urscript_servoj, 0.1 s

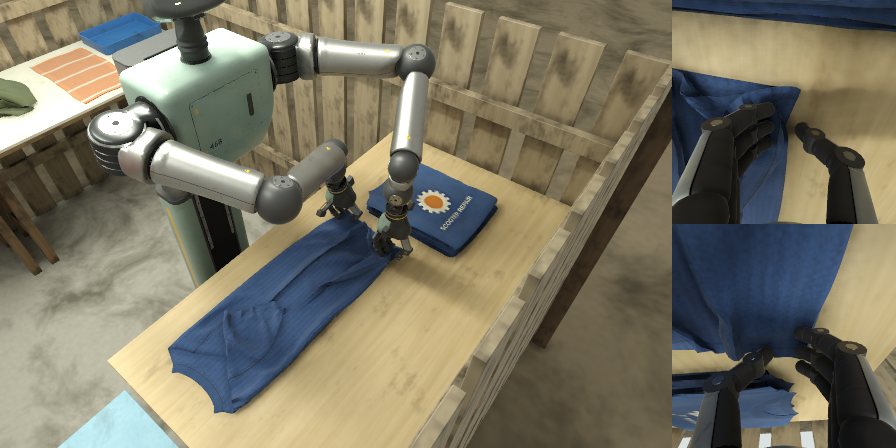R joints 78 -18 -108 91 -58 -17 15, 285 249 29, -1 30 -95, -100 0 1, 24, tips 0 -21 145, 23 20 146, 0 20 146, -23 20 146. L joints 92 37 -119 104 -63 -5 -25, 483 207 32, 0 0 -100, 100 -1 0, 24, tips 0 22 145, 23 -20 146, 0 -20 147, -23 -20 146. Torso joints 763. Base. Camera 931 -552 1056, -45 52 -72, 77 64 -2
servoj([1.3539, -0.3140, -1.8929, 1.5864, -1.0188, -0.2963, 0.2606]) # right
rq_move(206) # right
set_thumb([0.000, -0.021, 0.145]) # right
set_index([0.023, 0.020, 0.146]) # right
set_middle([0.000, 0.020, 0.146]) # right
set_ring([-0.023, 0.020, 0.146]) # right
servoj([1.6125, 0.6514, -2.0815, 1.8167, -1.0937, -0.0885, -0.4392]) # left
rq_move(207) # left
set_thumb([0.000, 0.022, 0.145]) # left
set_index([0.023, -0.020, 0.146]) # left
set_middle([0.000, -0.020, 0.147]) # left
set_ring([-0.023, -0.020, 0.146]) # left
set_torso([0.763])
set_base([0.000, 0.000, 0.0000])

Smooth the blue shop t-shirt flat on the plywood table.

servoj([1.3511, -0.3131, -1.8965, 1.5826, -1.0148, -0.2969, 0.2552]) # right
set_thumb([0.000, -0.022, 0.145]) # right
set_ring([-0.023, 0.020, 0.147]) # right
set_base([0.000, 0.000, 0.0001])
